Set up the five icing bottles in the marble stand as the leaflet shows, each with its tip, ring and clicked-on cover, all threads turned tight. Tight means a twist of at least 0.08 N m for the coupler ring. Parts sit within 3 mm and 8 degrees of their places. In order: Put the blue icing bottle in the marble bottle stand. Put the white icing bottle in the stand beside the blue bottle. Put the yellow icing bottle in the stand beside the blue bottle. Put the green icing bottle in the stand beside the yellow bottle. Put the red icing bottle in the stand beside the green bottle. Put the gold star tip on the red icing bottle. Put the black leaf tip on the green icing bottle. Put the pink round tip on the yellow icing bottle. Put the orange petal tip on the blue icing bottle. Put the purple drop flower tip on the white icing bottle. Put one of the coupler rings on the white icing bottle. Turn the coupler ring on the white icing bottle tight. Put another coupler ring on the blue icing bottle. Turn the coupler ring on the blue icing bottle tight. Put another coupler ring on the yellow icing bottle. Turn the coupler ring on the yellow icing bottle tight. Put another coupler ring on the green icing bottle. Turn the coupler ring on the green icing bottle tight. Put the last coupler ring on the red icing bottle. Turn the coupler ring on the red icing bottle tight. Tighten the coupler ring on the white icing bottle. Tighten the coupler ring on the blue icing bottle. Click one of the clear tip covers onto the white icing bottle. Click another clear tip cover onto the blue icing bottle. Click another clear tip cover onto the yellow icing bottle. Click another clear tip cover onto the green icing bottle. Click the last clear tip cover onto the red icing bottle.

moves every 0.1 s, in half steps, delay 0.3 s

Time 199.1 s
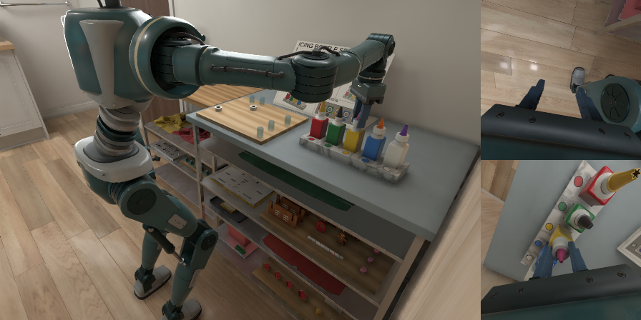C532 R587582438500600500507500600029e533535386 L387713524500600500570500429061e365590546

R499500498497604499500
R499500498500606500500
R500502500500606500500
R500502500500606500500e502494499
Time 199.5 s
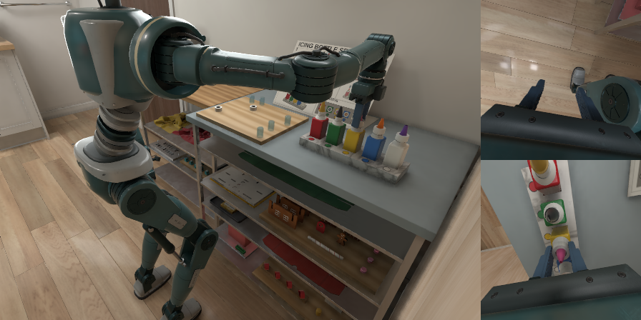C532 R587583438500600500578500563029e533535386 L387714524500600500570500429061e365590546

R500502500500606500500
R500502500500606500500
R500502500497606499500
R500502500497606499500
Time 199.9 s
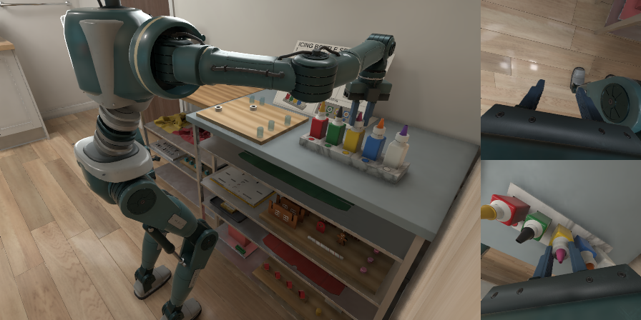C532 R587583438500600501599501487029e533535386 L387713524500600500570500429061e365590546

R499500498500606500500
R499500498500606500500
R500502500497604499500
R500502500497606499500
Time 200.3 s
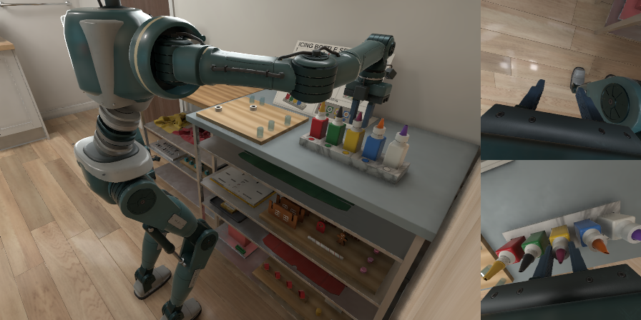C532 R587583438500600500558501419029e533535386 L387714524500600500570500429061e365590546

R500502500498606501500
R499502498500606500500e501494497
R499500498500606500500
R500500500498608501500
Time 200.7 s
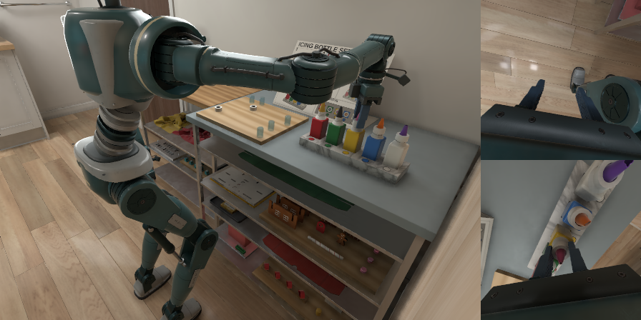C532 R587583438500600501472500404029e533536386 L387714524500600500570500429061e365590546

R500500500498606501500
R498500501498604501500
R498500501500606500500
R498500501500604500500
